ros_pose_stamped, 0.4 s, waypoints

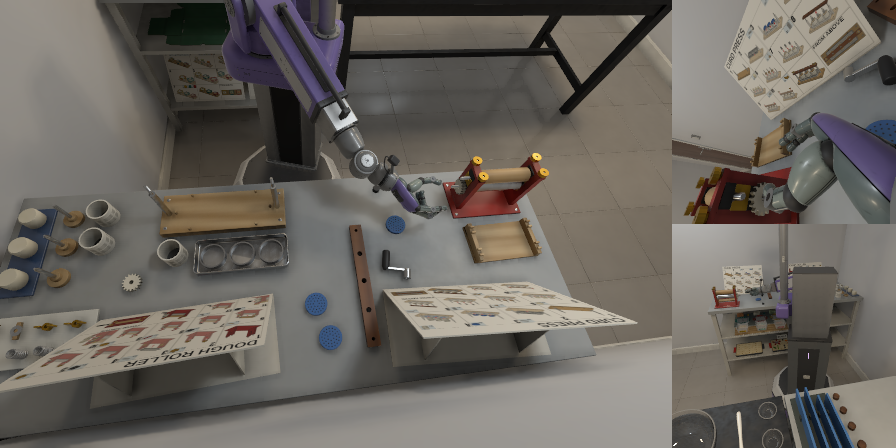R 433 579 969, -36 93 -5, 87 31 -39, 57, tips 15 12 122, 23 84 123, 6 84 123, -9 31 78, -18 32 70. Base. Camera 933 317 1705, -44 -1 -90, -16 98 7
pose: {position: {x: 0.4328, y: 0.5793, z: 0.9688}, orientation: {x: -0.522, y: -0.503, z: -0.270, w: 0.634}}
gripper: {position: 0.0572}
thumb: {thumb_x: 0.0152, thumb_y: 0.0117, thumb_z: 0.1215}
index: {index_x: 0.0235, index_y: 0.0836, index_z: 0.1230}
middle: {middle_x: 0.0063, middle_y: 0.0840, middle_z: 0.1228}
ring: {ring_x: -0.0087, ring_y: 0.0315, ring_z: 0.0782}
little: {little_x: -0.0183, little_y: 0.0323, little_z: 0.0700}
base: {forward: 0.0000, left: 0.0000, turn_left: 0.000}

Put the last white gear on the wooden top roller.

pose: {position: {x: 0.5359, y: 0.4658, z: 0.9551}, orientation: {x: -0.611, y: -0.546, z: -0.160, w: 0.551}}
gripper: {position: 0.0574}
thumb: {thumb_x: 0.0153, thumb_y: 0.0118, thumb_z: 0.1215}
index: {index_x: 0.0234, index_y: 0.0833, index_z: 0.1230}
middle: {middle_x: 0.0063, middle_y: 0.0842, middle_z: 0.1228}
ring: {ring_x: -0.0089, ring_y: 0.0313, ring_z: 0.0777}
little: {little_x: -0.0178, little_y: 0.0326, little_z: 0.0698}
base: {forward: -0.0001, left: -0.0002, turn_left: 0.000}
